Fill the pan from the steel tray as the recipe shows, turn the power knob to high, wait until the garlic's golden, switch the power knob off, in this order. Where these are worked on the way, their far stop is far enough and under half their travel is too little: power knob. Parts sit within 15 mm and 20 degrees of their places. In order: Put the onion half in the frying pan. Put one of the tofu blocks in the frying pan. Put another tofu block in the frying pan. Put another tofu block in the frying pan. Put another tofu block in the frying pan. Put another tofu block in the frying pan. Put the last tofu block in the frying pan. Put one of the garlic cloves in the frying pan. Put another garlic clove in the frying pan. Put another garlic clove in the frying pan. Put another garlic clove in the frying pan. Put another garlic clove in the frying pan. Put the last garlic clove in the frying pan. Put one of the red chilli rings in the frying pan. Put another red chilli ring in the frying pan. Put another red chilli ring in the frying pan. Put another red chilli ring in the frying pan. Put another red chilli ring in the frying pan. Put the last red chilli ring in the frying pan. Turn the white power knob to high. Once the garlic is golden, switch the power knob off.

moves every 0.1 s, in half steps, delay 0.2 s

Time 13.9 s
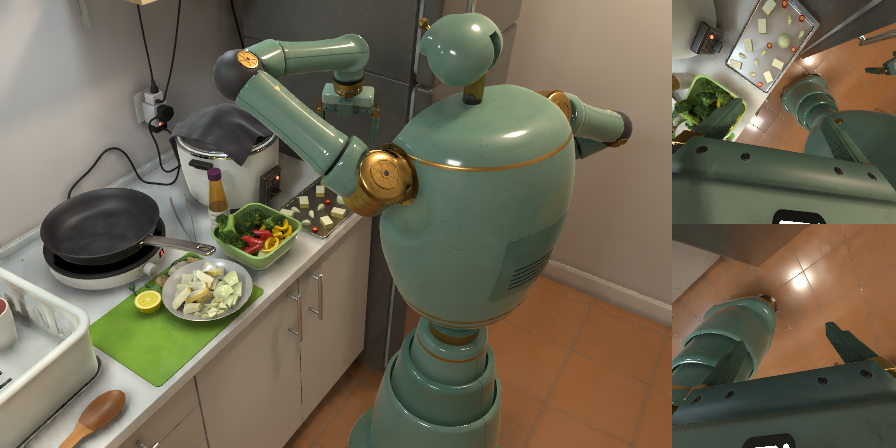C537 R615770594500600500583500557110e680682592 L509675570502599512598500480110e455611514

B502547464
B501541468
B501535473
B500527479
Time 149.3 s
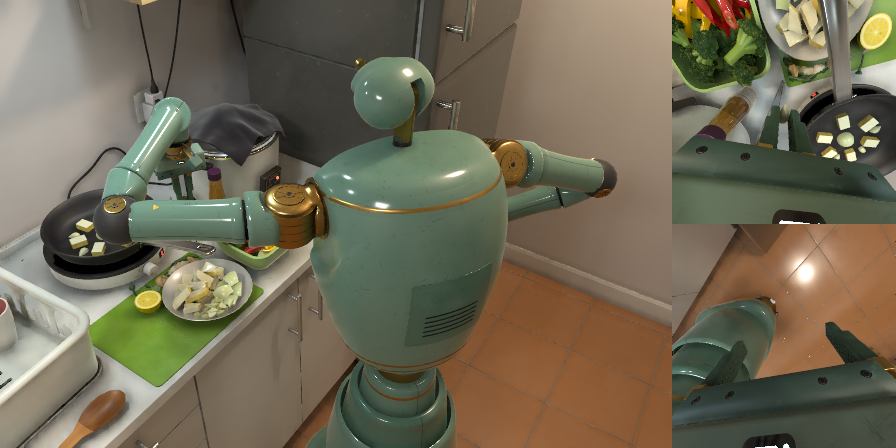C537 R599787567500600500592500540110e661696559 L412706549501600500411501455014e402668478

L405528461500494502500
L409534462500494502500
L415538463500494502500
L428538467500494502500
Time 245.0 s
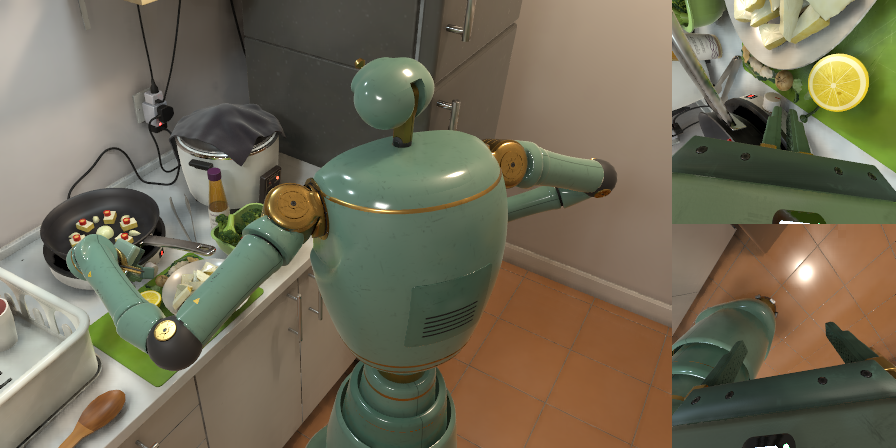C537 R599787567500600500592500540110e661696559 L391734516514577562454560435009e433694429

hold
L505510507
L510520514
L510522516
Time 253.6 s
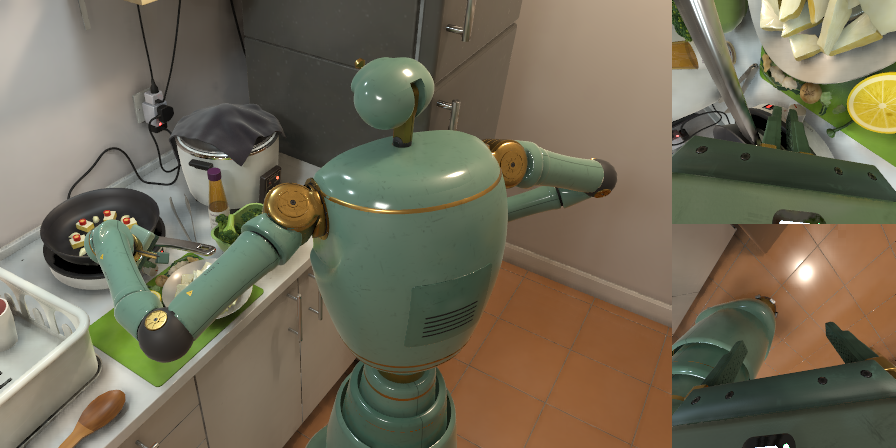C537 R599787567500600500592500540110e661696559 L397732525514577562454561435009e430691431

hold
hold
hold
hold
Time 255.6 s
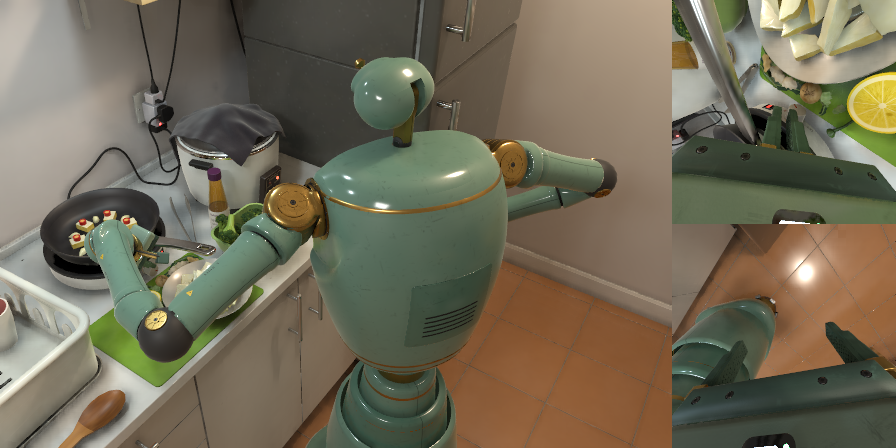C537 R599787567500600500592500540110e661696559 L397732525514577562454561435009e430691431

hold
hold
hold
hold
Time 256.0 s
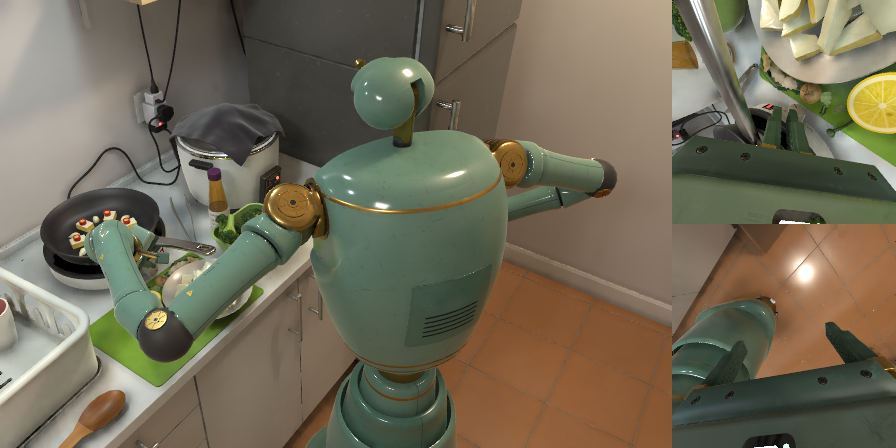C537 R599787567500600500592500540110e661696559 L397732525515577562454561435009e430691431

hold
hold
hold
hold
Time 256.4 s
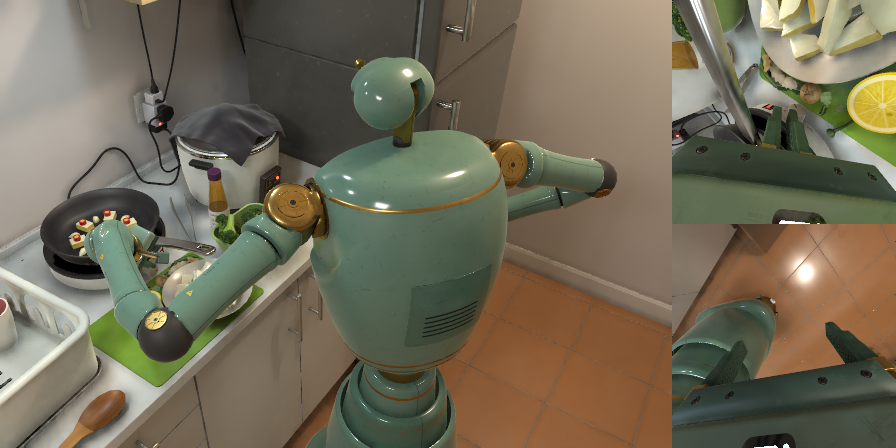C537 R599787567500600500592500540110e661696559 L397732525514577562454561435009e430691431

hold
hold
hold
hold
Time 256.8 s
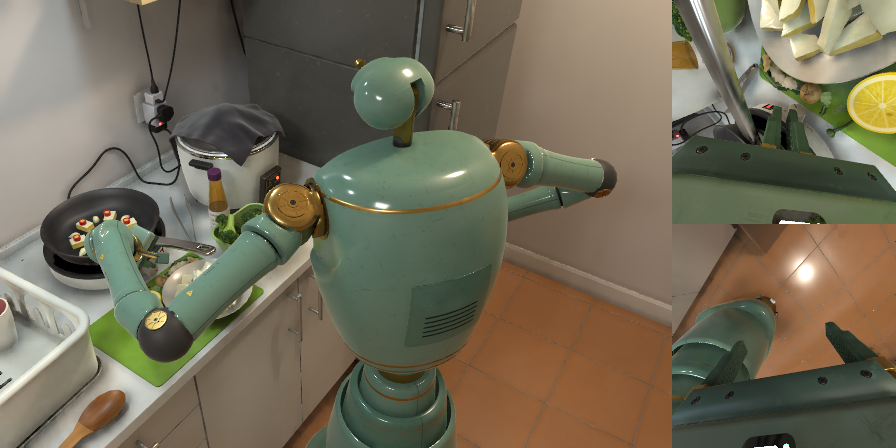C537 R599787567500600500592500540110e661696559 L397732525515577562454561435009e430691431

hold
hold
hold
hold
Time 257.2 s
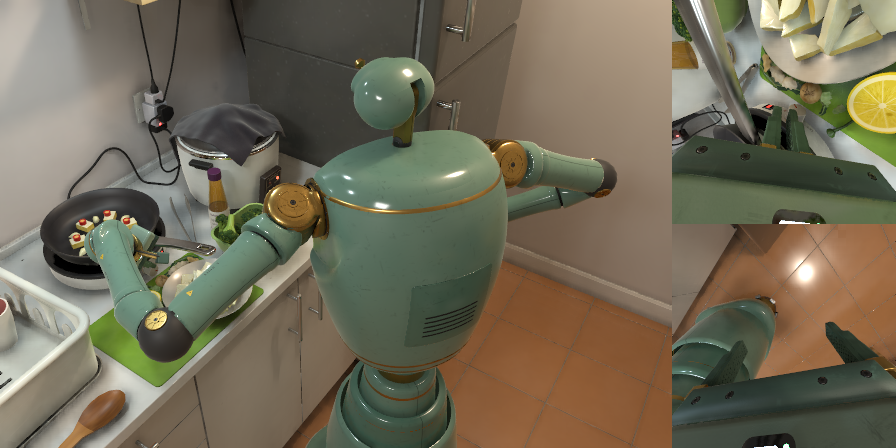C537 R599787567500600500592500540110e661696559 L397732525515577562454561435009e430691431

hold
hold
hold
hold
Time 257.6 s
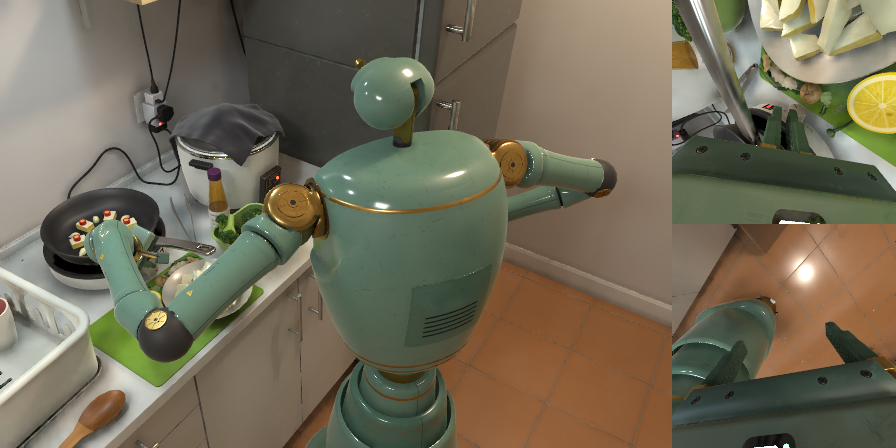C537 R599787567500600500592500540110e661696559 L397732525515577562454561435009e430691431

hold
hold
hold
hold
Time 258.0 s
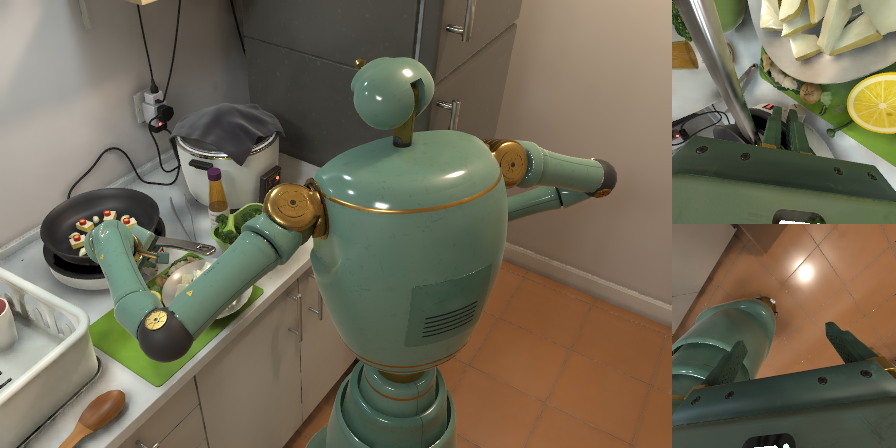C537 R599787567500600500592500540110e661696559 L397732525515577562454561435009e430691431

hold
hold
hold
hold
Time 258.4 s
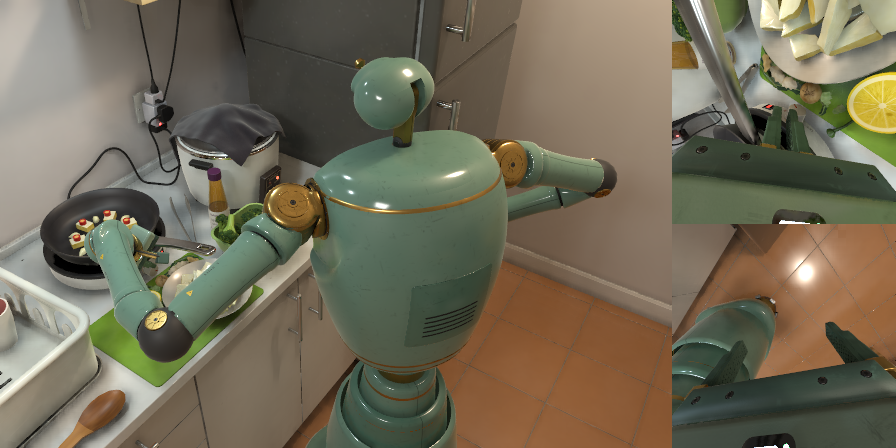C537 R599787567500600500592500540110e661696559 L397732525515577562454561435009e430691431

hold
hold
hold
hold
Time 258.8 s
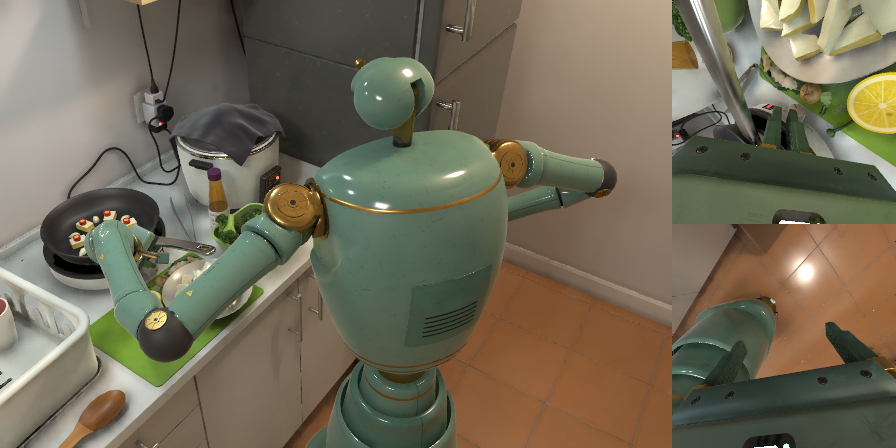C537 R599787567500600500592500540110e661696559 L397732525514577562454561435009e430691431

hold
hold
hold
hold
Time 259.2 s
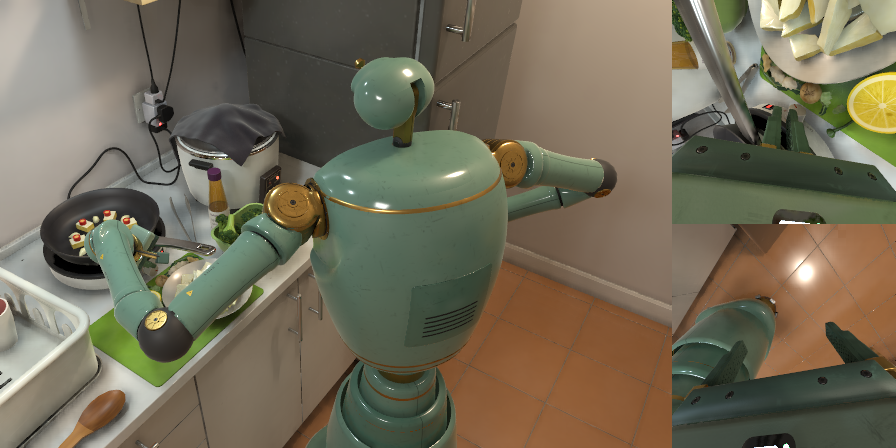C537 R599787567500600500592500540110e661696559 L397732525515577562454561435009e430691431

hold
hold
hold
hold
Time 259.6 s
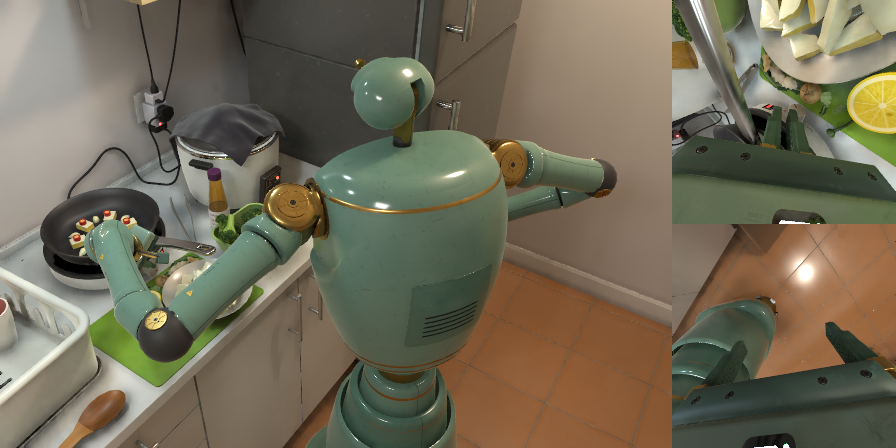C537 R599787567500600500592500540110e661696559 L397732525515577562454561435009e430691431

hold
hold
hold
hold
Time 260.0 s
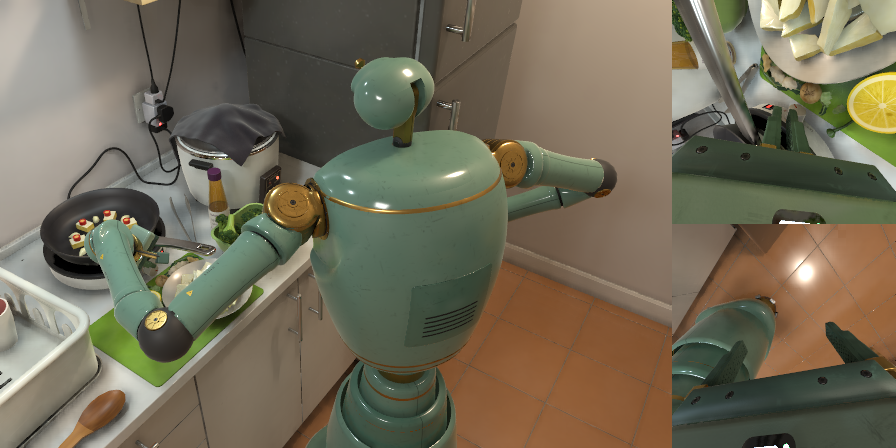C537 R599787567500600500592500540110e661696559 L397732525514577562454561435009e430691431

hold
hold
hold
hold
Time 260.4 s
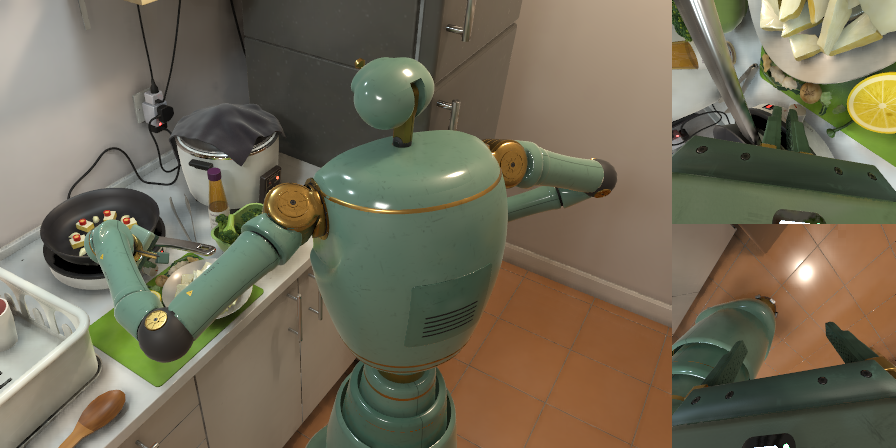C537 R599787567500600500592500540110e661696559 L397732525515577562454561435009e430691431

hold
hold
hold
hold
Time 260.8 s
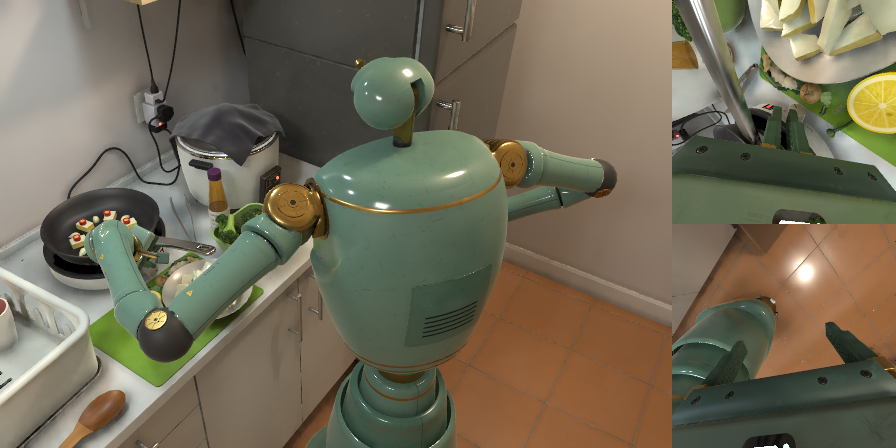C537 R599787567500600500592500540110e661696559 L397732525515577562454561435009e430691431

hold
hold
hold
hold
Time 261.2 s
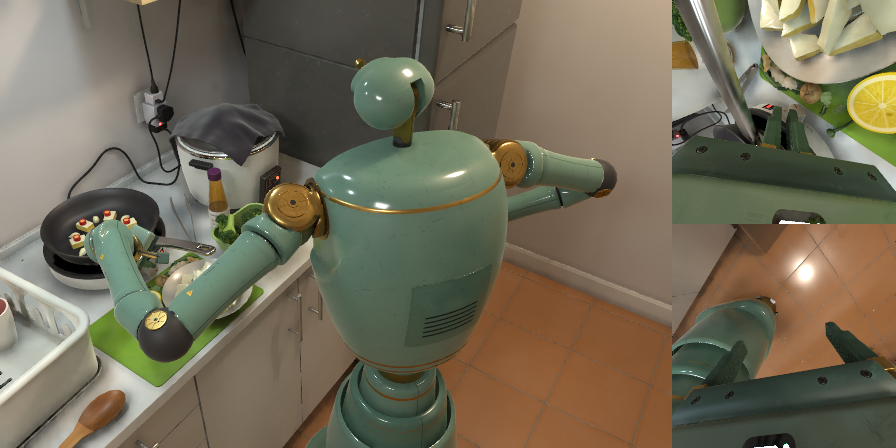C537 R599787567500600500592500540110e661696559 L397732525514577562454561435009e430691431

hold
hold
hold
hold
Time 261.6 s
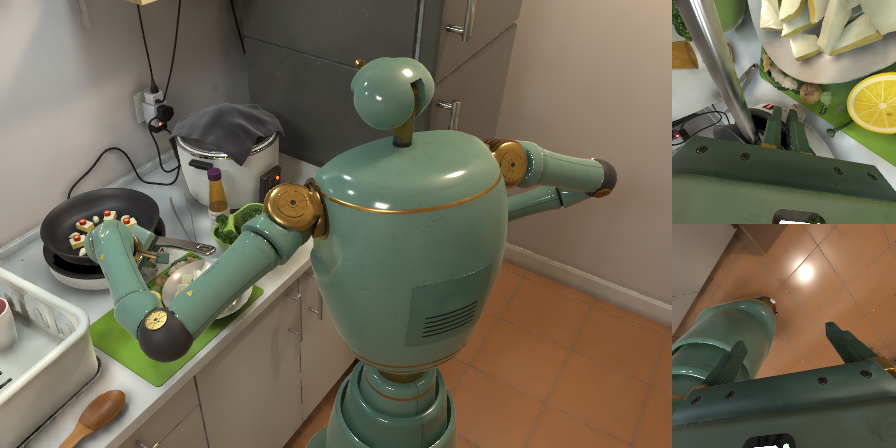C537 R599787567500600500592500540110e661696559 L397732525515577562454561435009e430691431

hold
hold
hold
hold
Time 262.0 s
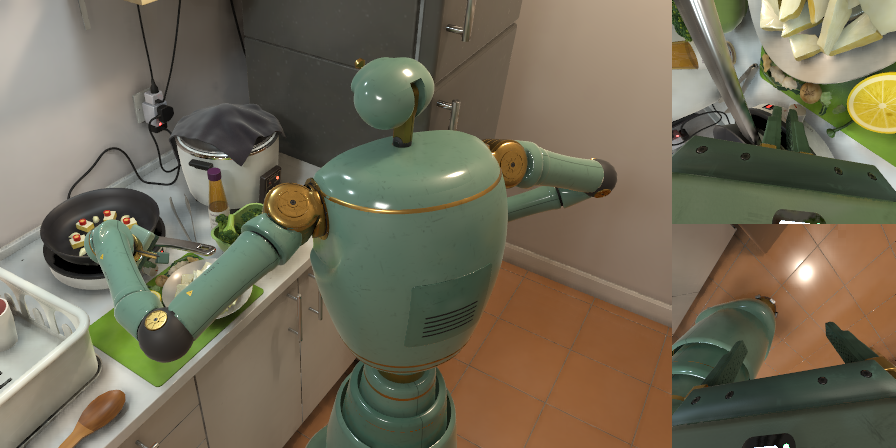C537 R599787567500600500592500540110e661696559 L397732525514577562454561435009e430691431

hold
hold
hold
hold
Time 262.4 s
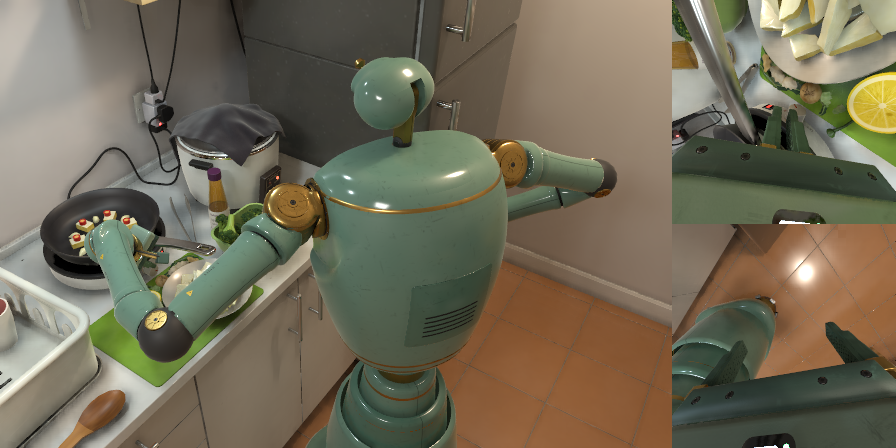C537 R599787567500600500592500540110e661696559 L397732525515577562454561435009e430691431

hold
hold
hold
hold
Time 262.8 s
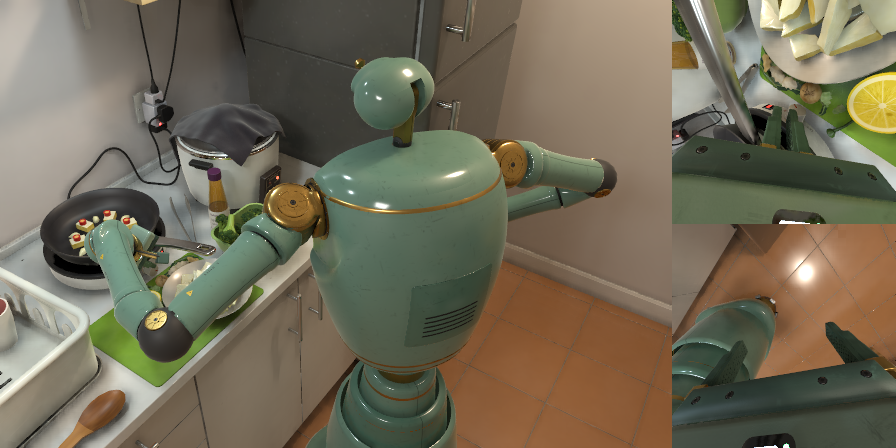C537 R599787567500600500592500540110e661696559 L397732525515577562454561435009e430691431

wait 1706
L500504502
L499508504
L499508504
L499506504
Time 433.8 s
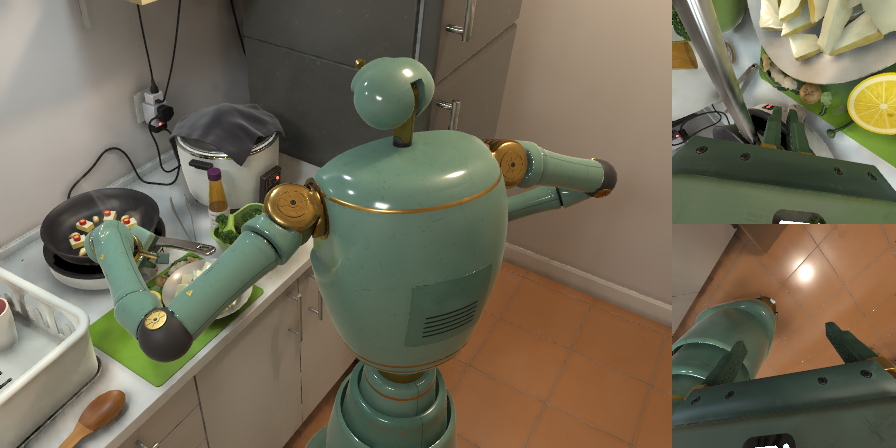C537 R599787567500600500592500540110e661696559 L397733526515577562454561435009e430691431

hold
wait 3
L500502500
L500504498
L499504496
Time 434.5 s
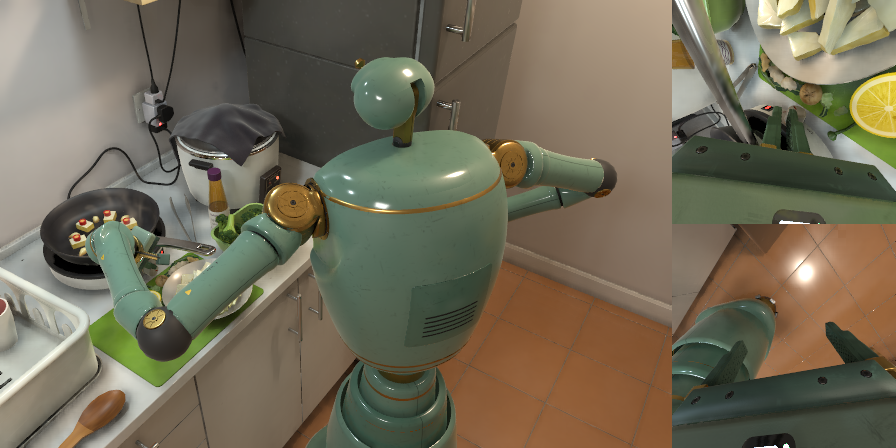C537 R599787567500600500592500540110e661696559 L397734526515577562454561435009e429691431

L497506493
L495510493
L495510491
L495510491
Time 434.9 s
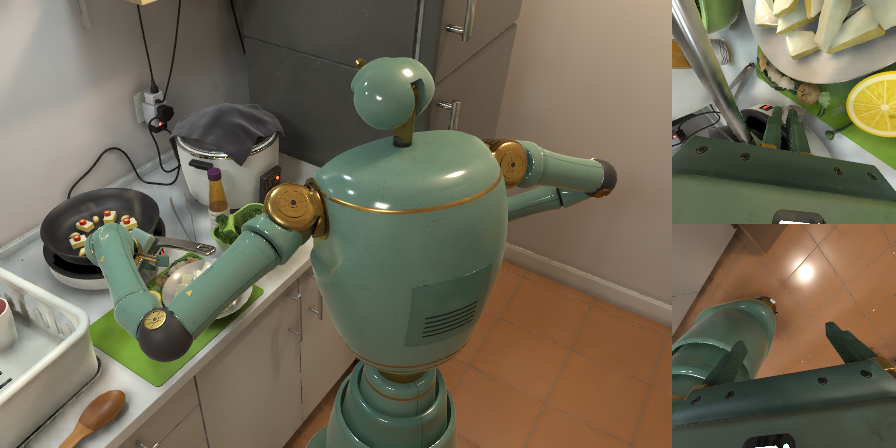C537 R599787567500600500592500540110e661696559 L397734525514577562454561435009e430691431

L495512491
L493512491
L493512491
L495510493
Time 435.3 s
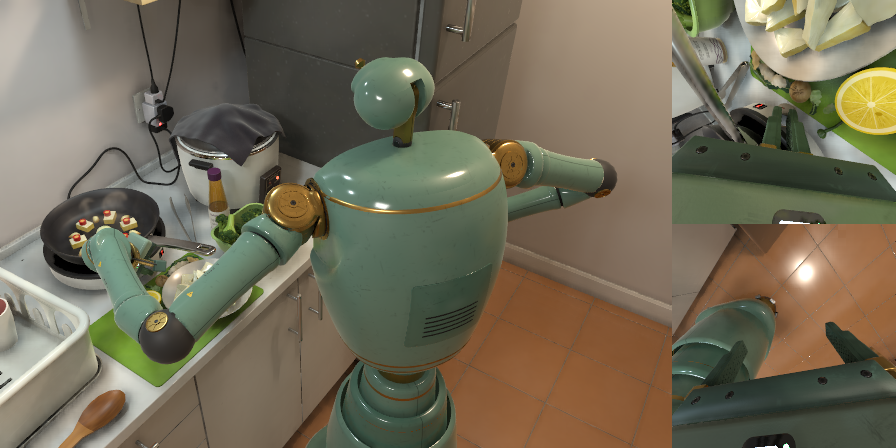C537 R599787567500600500592500540110e661696559 L395736523514577562454561435009e430691431

L495510491
L495510491
L495510493
L497508495
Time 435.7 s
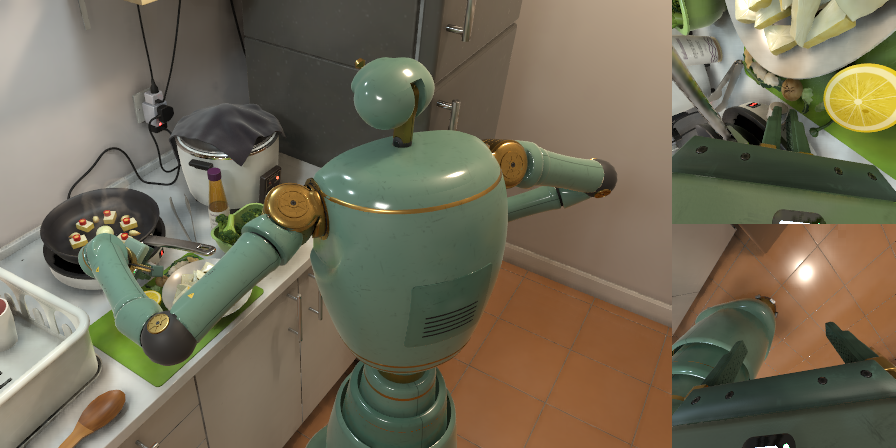C537 R599787567500600500592500540110e661696559 L394738521514577562454561435009e431692430

L497506495
L496506497
L498506498
hold
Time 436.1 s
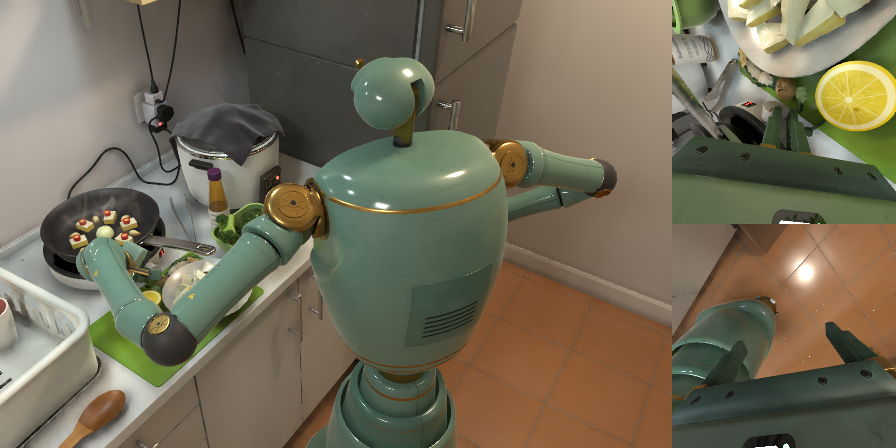C537 R599787567500600500592500540110e661696559 L393739520515577562454561435009e431692430

hold
hold
L498496498
L500492498500500502500
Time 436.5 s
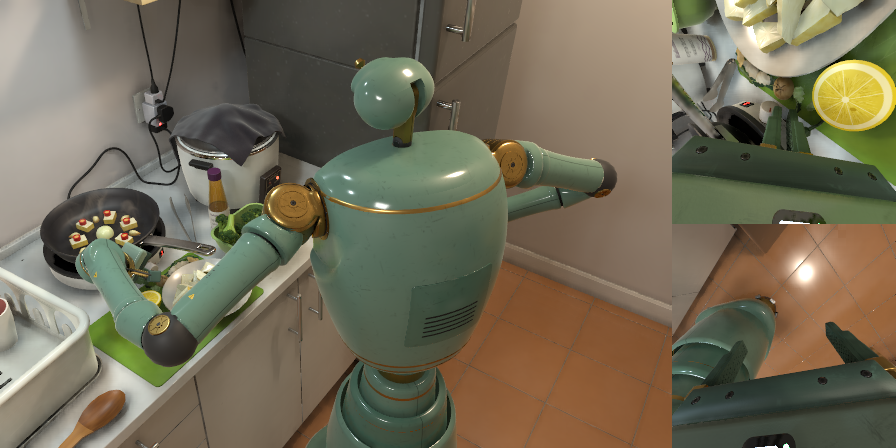C537 R599787567500600500592500540110e661696559 L393740520515577562454561435009e431693430

L507482507
L513476518
L515476522
L515482522
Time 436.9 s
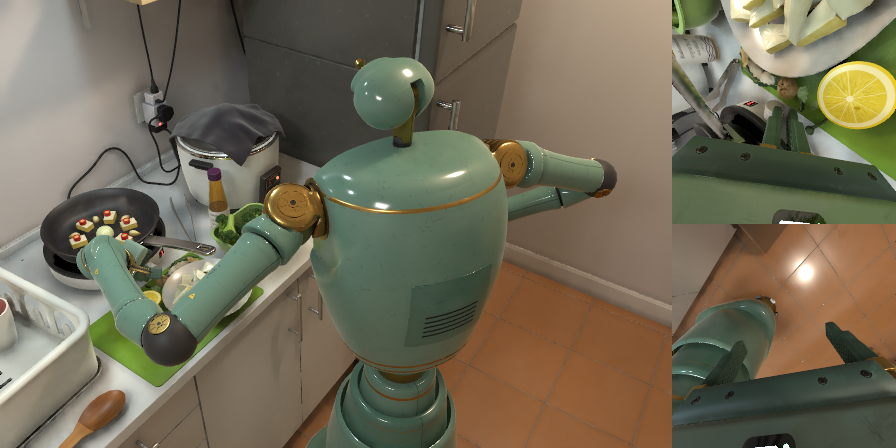C537 R599787567500600500592500540110e661696559 L394737521514577562454560435009e432692430

L509490518
L506498511
L503502505
hold
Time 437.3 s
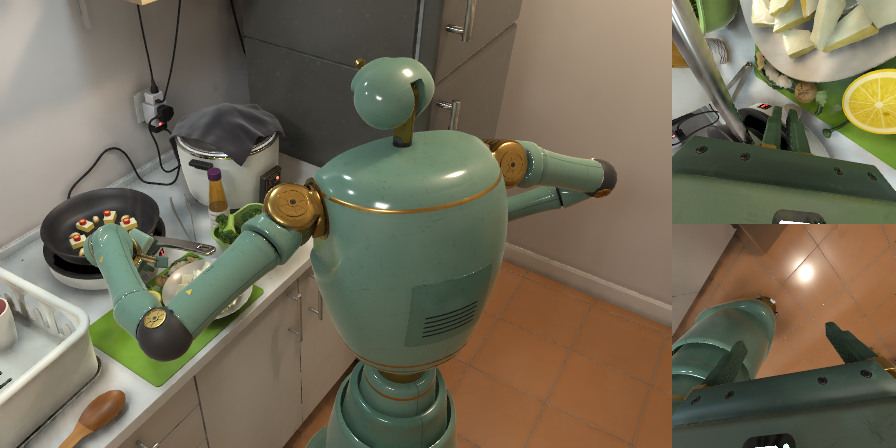C537 R599787567500600500592500540110e661696559 L396734525514577562454560435009e430690431

hold
L500504500
L496506497
L495508493
L495510493
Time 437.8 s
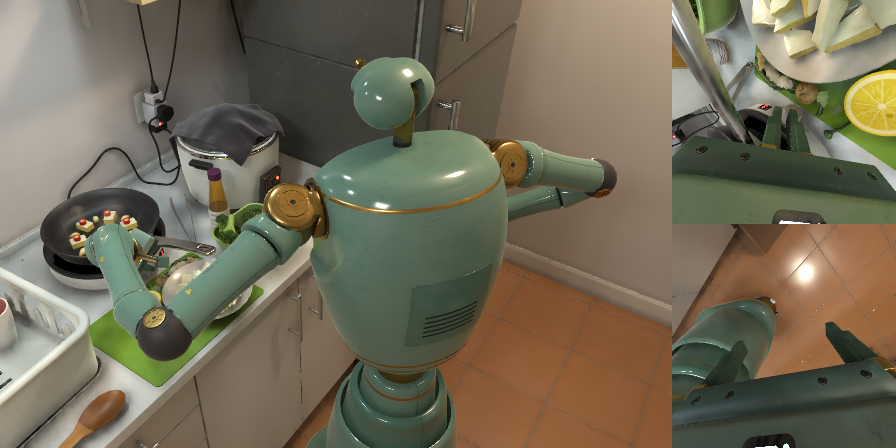C537 R599787567500600500592500540110e661696559 L397735525514577562454560435009e430690431

L495510493
L495510493
L495510493
L495508493
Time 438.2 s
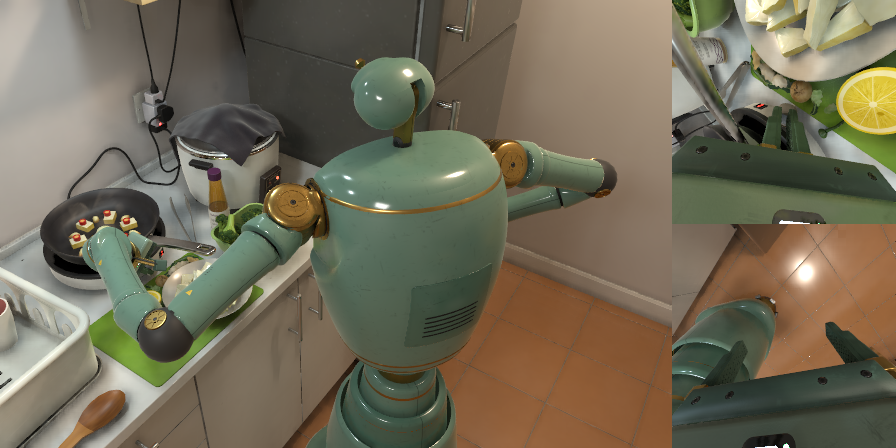C537 R599787567500600500592500540110e661696559 L396736524514577562454560435009e430690431

L493508493
L495510493
L497508495
hold
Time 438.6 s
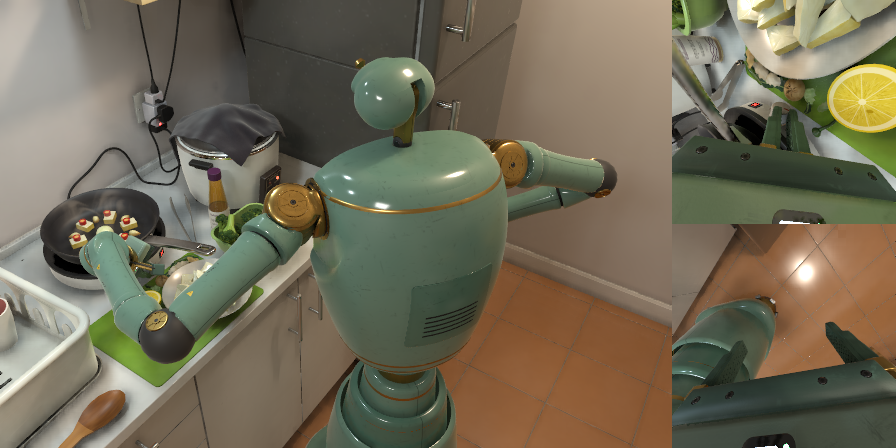C537 R599787567500600500592500540110e661696559 L394737522514577562454560435009e431691430

hold
L498504500
hold
L498498498
L495496491498500500500
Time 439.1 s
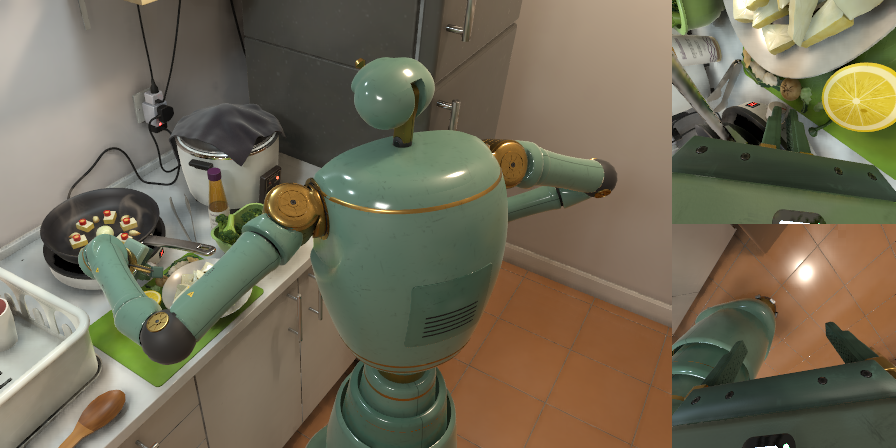C537 R599787567500600500592500540110e661696559 L394738521514577562454561435009e431691430

L494498487498500500500
L494502485
L496504489
hold
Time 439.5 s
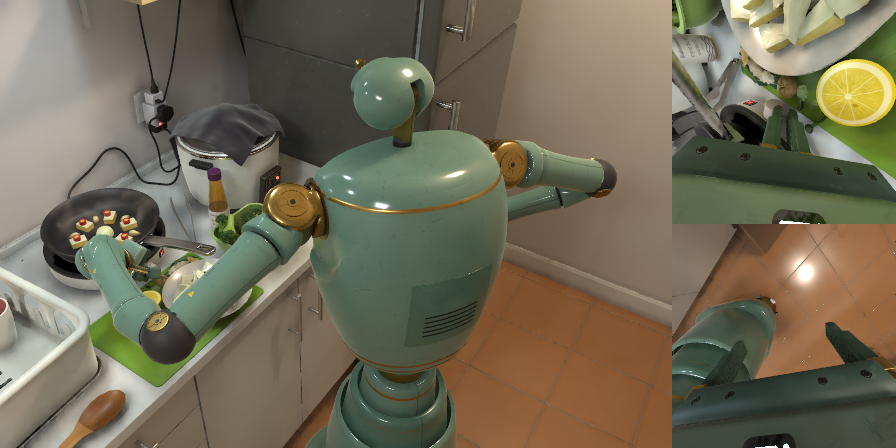C537 R598787567500600500592500540110e661696559 L393738519514578561454560435009e431691430

hold
L500500500
hold
L499490492
L497472477
L498456461498500500505
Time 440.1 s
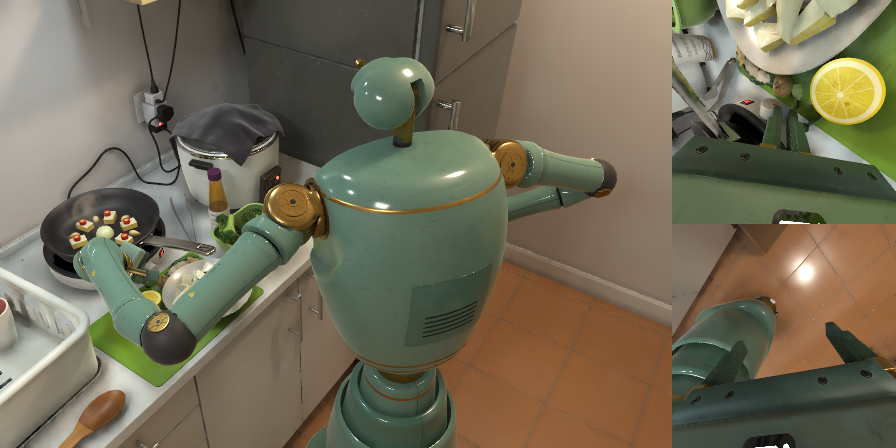C537 R599787567500600500592500540110e661696559 L392738519514578561454560435009e432691429

L504446450
L510444445500500500527
L517446444e541494472
L519450442500500500522e541492472
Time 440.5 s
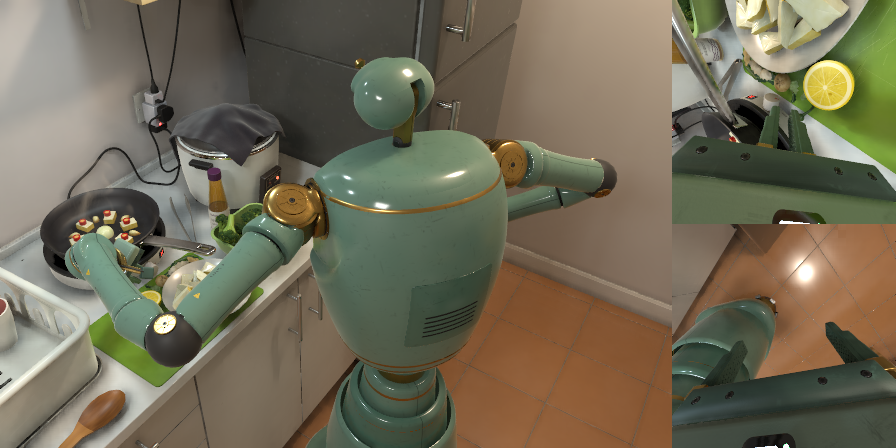C537 R598787567500600500592500540110e661696559 L392730511514578561454559434014e435688426

L521452442
L517462456
L509482479
hold
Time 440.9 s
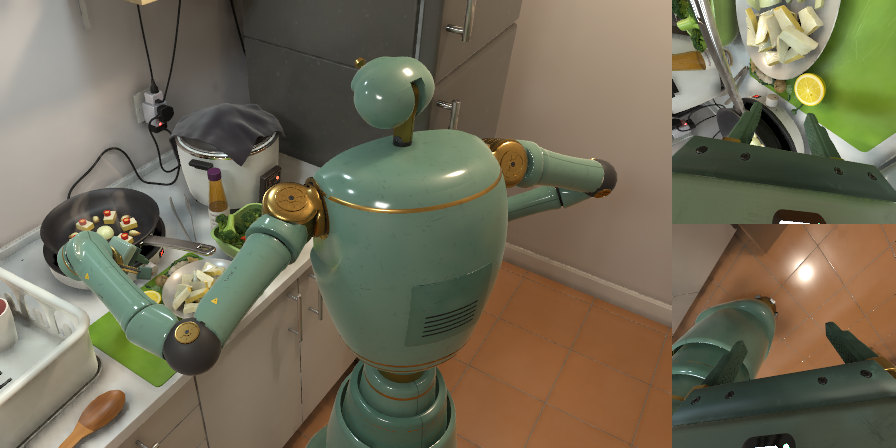C537 R599787568500600501592500540110e661696559 L396719499513578561454559434060e444685419

L500500500
hold
hold
hold
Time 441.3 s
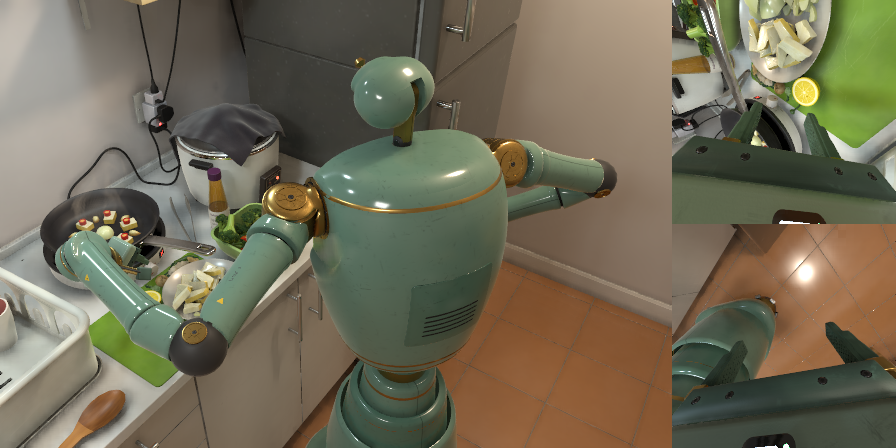C537 R598787568500600500592500540110e661696559 L397717496514578561454559434060e446684418

hold
hold
hold
hold
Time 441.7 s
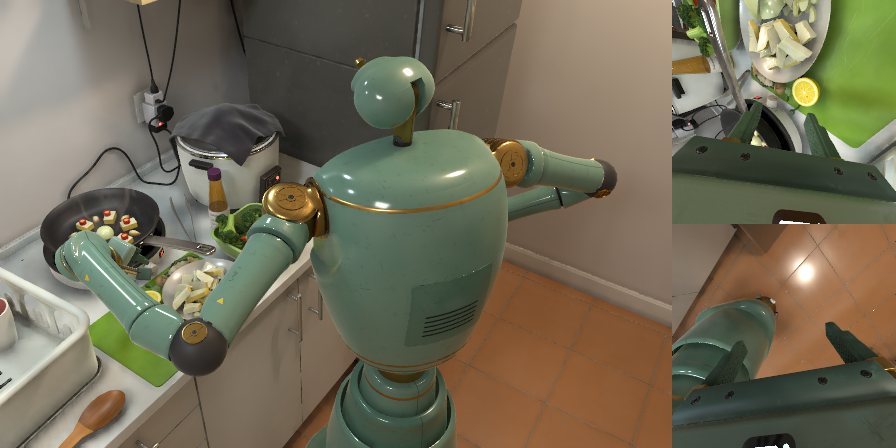C537 R598787567500600500592500540110e661696559 L397717496514578561454559434060e446684418

hold
hold
hold
hold
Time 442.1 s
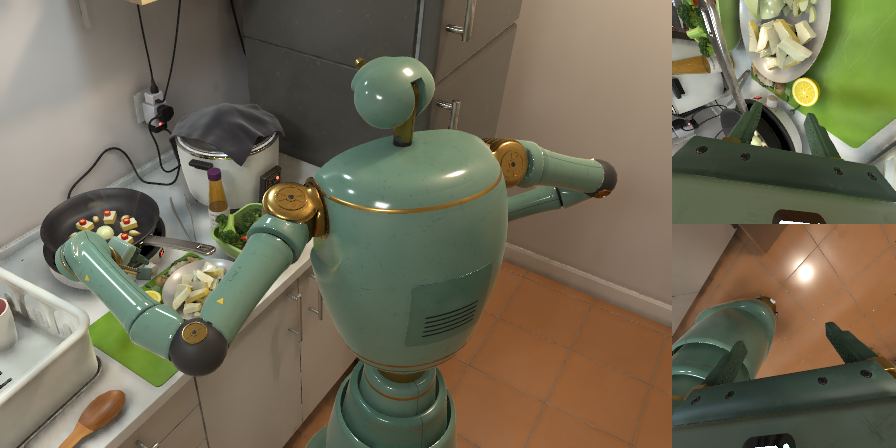C537 R599787567500600500592500540110e661696559 L397717496514578561454559434060e446684418

done
